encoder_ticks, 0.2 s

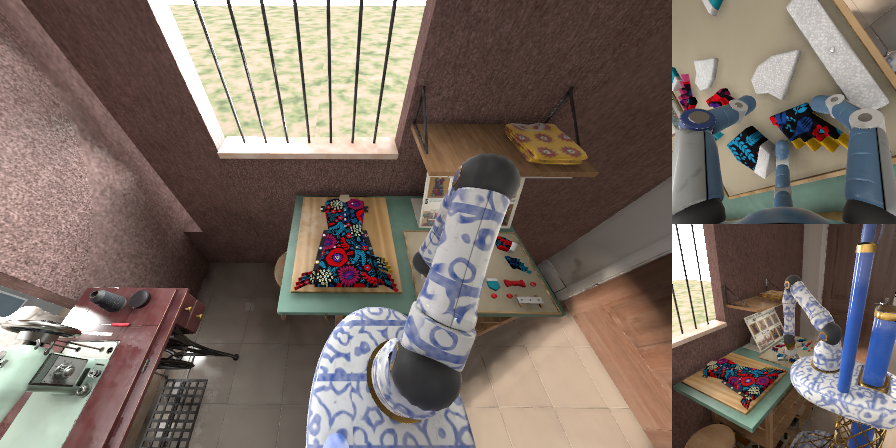R joints 22 48 1 135 -131 33 0, 373 -237 32, 15 -50 -85, -29 80 -52, 69, tips 0 -44 147, 38 21 146, -37 18 146. Torso joints 591. Base. Head 0 52. Camera 15 152 829, 62 0 -78, 0 -100 0
2304,2590,2054,3579,556,2426,2050,69,0,-44,147,38,21,146,-37,18,146,591,0,0,2048,2049,2635

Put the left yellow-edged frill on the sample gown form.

2302,2594,2052,3575,557,2427,2048,65,0,-38,147,35,20,147,-33,20,147,590,0,0,2048,2050,2635
